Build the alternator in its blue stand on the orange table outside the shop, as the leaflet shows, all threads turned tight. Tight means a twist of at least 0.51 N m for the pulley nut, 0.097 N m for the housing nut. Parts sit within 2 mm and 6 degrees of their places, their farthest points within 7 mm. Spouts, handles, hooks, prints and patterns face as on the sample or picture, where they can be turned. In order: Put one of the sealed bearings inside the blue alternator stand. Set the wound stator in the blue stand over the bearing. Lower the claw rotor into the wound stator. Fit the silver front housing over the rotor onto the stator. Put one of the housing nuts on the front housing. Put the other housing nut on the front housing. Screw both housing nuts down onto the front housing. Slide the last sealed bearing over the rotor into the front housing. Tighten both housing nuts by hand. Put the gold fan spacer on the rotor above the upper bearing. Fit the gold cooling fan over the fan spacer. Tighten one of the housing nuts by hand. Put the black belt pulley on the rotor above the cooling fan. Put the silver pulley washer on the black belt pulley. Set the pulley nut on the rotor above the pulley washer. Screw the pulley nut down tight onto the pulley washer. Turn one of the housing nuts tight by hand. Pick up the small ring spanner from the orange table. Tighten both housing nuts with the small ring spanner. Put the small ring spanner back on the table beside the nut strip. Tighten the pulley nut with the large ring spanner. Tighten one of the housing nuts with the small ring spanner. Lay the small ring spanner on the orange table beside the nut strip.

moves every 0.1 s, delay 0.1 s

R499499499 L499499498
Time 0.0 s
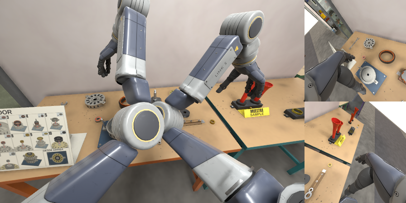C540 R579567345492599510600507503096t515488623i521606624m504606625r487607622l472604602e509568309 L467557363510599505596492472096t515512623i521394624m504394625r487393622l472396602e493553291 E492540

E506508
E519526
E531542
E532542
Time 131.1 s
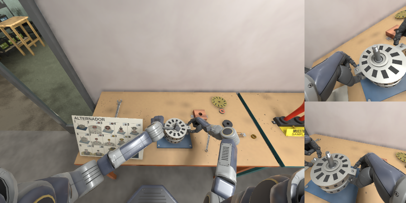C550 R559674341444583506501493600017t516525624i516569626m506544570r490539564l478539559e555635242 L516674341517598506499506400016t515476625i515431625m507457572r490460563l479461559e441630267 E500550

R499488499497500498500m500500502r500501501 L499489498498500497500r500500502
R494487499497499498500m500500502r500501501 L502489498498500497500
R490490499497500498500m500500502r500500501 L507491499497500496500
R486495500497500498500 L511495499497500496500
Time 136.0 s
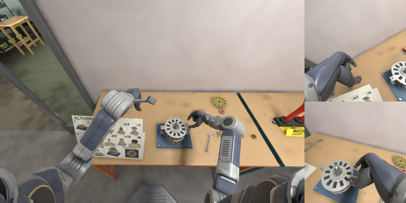C550 R556658341449586500500501600020t515523624i515571625m507544574r491540566l479539559e558635245 L483616342516597517501517402020t515478625i515429625m506456574r490460566l479461560e430625275 E500550

L448491500503500502500
L448491500503500502500
L447491500504499503500e488502481
L448491501504499503500
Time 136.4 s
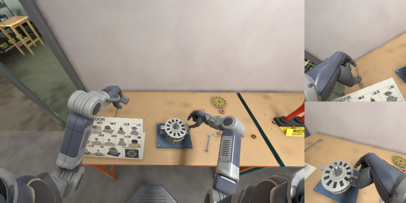C550 R556658341449586500500501600020t515523624i515571625m507544574r491540566l479539559e558635245 L460612343512597522501522402020t515478625i515429625m506456574r490460566l479461560e425627265 E500550

L448491501503499502500
L448491500503500502500
R500499499 L448490500504500502500
L448491500504499503500
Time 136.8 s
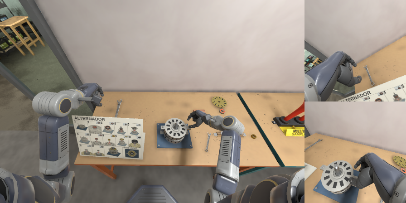C550 R556658341449586500500501600020t515523624i515571625m507544574r491540566l479539559e558635245 L437608344509596527501527404020t515478625i515429625m506456574r490460566l479461560e420627258 E500550

L448493500504499503500e487495491
L448496500504499503500
L450505500505499503500
L456518500505499503500
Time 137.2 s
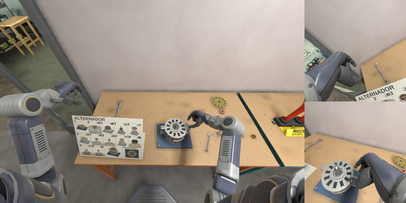C550 R556658341449586500500500600020t515523624i515571625m507544574r491540566l479539559e558635245 L414606344505594533501533406020t515478625i515429625m506456574r490460566l479461560e416626254 E500550

L473533499504499503500
L489543499504500503500
L499539499503500502500
L501527498502499501500
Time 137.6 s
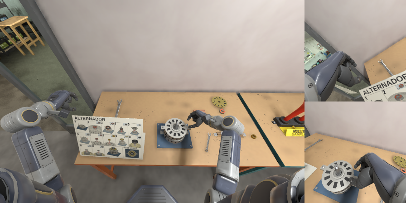C550 R556658341449586500500501600020t515523624i515571625m507544574r491540566l479539559e558635245 L404621345501592539500539408020t515478625i515429625m506456574r490460566l479461560e425631247 E500550

L501514498
hold
L500500499
hold
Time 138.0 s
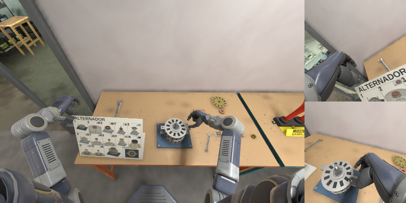C550 R556658341449586500500501600020t515523624i515571625m507544574r491540566l479539559e558635245 L404627345500592540500540408020t515478625i515429625m506456574r490460566l479461560e432633244 E500550

hold
hold
L501499499
L501499499
L501499499
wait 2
B500496500
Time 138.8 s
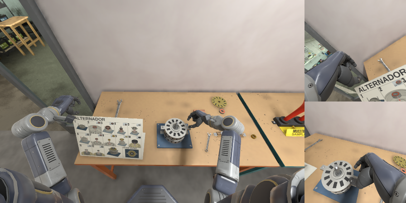C550 R556658341449586500500501600020t515523624i515571625m507544574r491540566l479539559e558635245 L404627345500592540500540408020t515478625i515429625m506456574r490460566l479461560e432633244 E500550

B500486500
B500471500
B501458500
B501449500
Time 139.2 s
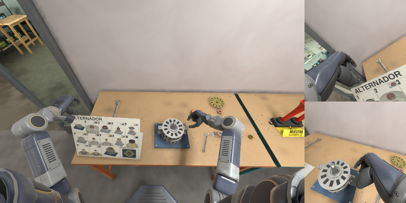C550 R558658341450586500500501600020t515523624i515571625m507544574r491540566l479539559e559635245 L406627345501592540501540408020t515478625i515429625m506456574r490460566l479461560e433633244 E500550

B501445499
B500447499
B500454500
B500465501
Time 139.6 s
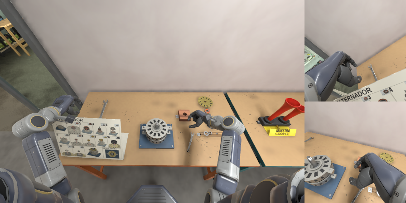C550 R555659341448586500500501600020t515523624i515571625m507544574r491540566l479539559e553635245 L403626345500592540500540408020t515478625i515429625m506456574r490460566l479461560e427633244 E500550

B500480500
hold
hold
hold
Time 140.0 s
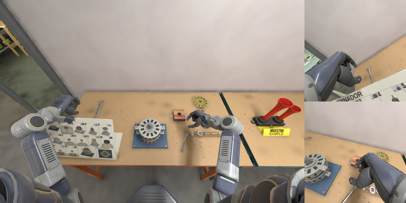C550 R555658341448586500500501600020t515523624i515571625m507544574r491540566l479539559e556635245 L403626345500592540500540408020t515478625i515429625m506456574r490460566l479461560e430633244 E500550

hold
hold
hold
hold
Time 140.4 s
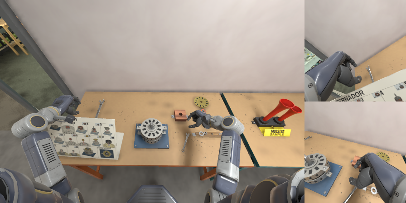C550 R556658341449586500500501600020t515523624i515571625m507544574r491540566l479539559e558635245 L404627345501592540500540408020t515478625i515429625m506456574r490460566l479461560e432633244 E500550

hold
hold
R509504499501499497500t500503500i500498500
R521510499501498494500t500505500i500496500
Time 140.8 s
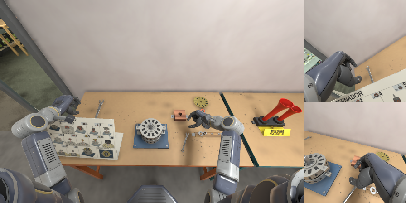C550 R556658341449586500500500600020t515523624i515571625m507544574r491540566l479539559e558635245 L404627345500592540500540408020t515478625i515429625m506456574r490460566l479461560e432633244 E500550

R533516500501497491500t500505500i500496500
R541519500502497489500t500504500i500496500
R543520500502497488500t500503500i500496500
R542520500502497488500t500499500i500499500
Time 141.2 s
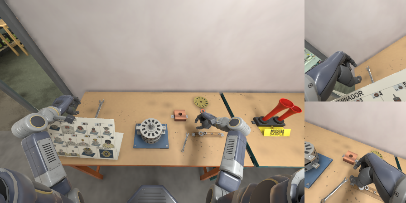C550 R572666341462592500496498600012t515528624i515567625m507544574r491540566l479539559e560634248 L404626345500592540500540408020t515478625i515429625m506456574r490460566l479461560e432633244 E500550

R542521500502496488500t501506498i501493498m500500499r499500499
R542521500502496487500t500502500i500498500m500500501r499500500
R542521500502496486500t501506499i501494499m499500500
R541521499502496486500t501514496i502487496m500500497r500501498l500500498
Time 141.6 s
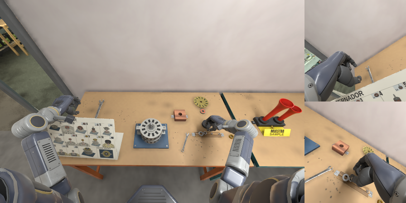C550 R591676342480598501489497599006t515532624i516562625m507544574r490540565l479539559e565633251 L404626345500592540500540408020t515478625i515429625m506456574r490460566l479461560e432633244 E500550

R538521499502497487500t499498501i499502501m500500501r500500501l500500501
R534520500502497489500r500500501l500500501
R523519500502498492500m500500502
R512516499501499495500i500502500
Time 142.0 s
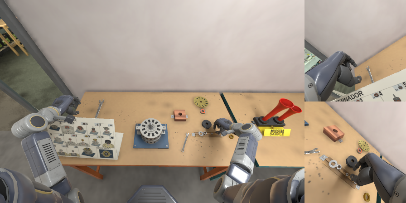C550 R607685342497600503484497599006t515532624i515562625m506544575r490540566l478539560e569632255 L404626345500592540500540408020t515478625i515429625m506456574r490460566l479461560e432633244 E500550

R504509499
R501502499
hold
hold
hold
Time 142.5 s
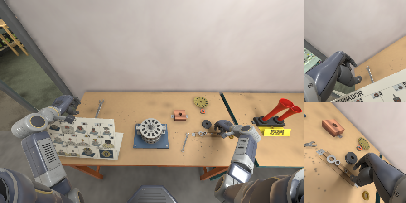C550 R609689342500600503483497599008t515530625i516563625m507544575r490540566l478539560e570632255 L404626345500592540500540408020t515478625i515429625m506456574r490460566l479461560e432633244 E500550

hold
R500499500
hold
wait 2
R497502499501496500500
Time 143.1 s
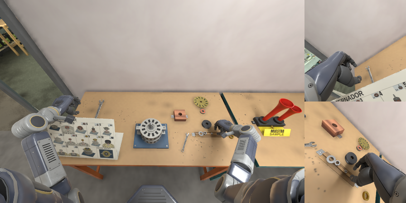C550 R609689342499600503483497599008t515530625i516563625m507544575r490540566l478539560e570632255 L404626345500592540500540408020t515478625i515429625m506456574r490460566l479461560e432633244 E500550

R494505500501492500500
R492507500500488500500
R491509501500486500500
R493512500500490500500
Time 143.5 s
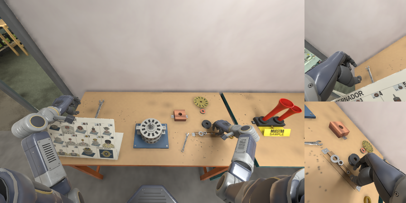C550 R607691343499600504470496595008t515530625i516563625m507544575r490540566l478539560e571631257 L404626345500592540500540408020t515478625i515429625m506456574r490460566l479461560e432633244 E500550

R496514500
R498513499500499500500
R499509498
R500504499
